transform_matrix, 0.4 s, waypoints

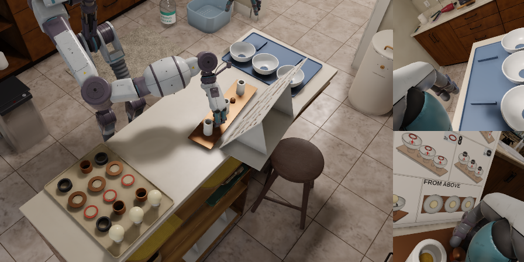R 758 158 43, 0 0 -100, 92 -39 -1, 21, tips 21 38 152, 34 78 154, 8 79 154. L 382 612 194, 0 0 -100, -70 -71 0, 119, tips 22 14 152, 34 -130 153, 9 -130 155. Camera 1557 -551 1267, -50 38 -78, 60 80 0
right matrix: 0.390 0.921 -0.005 0.758 0.921 -0.390 0.003 0.158 0.000 -0.006 -1.000 0.043; gripper: 0.021; thumb: 0.021 0.038 0.152; index: 0.034 0.078 0.154; middle: 0.008 0.079 0.154
left matrix: 0.710 -0.704 0.005 0.382 -0.704 -0.711 -0.003 0.612 0.006 -0.001 -1.000 0.194; gripper: 0.119; thumb: 0.022 0.014 0.152; index: 0.034 -0.130 0.153; middle: 0.009 -0.130 0.155

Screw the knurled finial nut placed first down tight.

right matrix: 0.017 1.000 -0.006 0.758 1.000 -0.017 0.001 0.158 0.000 -0.006 -1.000 0.043; gripper: 0.020; middle: 0.008 0.078 0.154
left matrix: 0.710 -0.704 0.005 0.382 -0.704 -0.710 -0.003 0.612 0.006 -0.001 -1.000 0.194; index: 0.033 -0.130 0.153
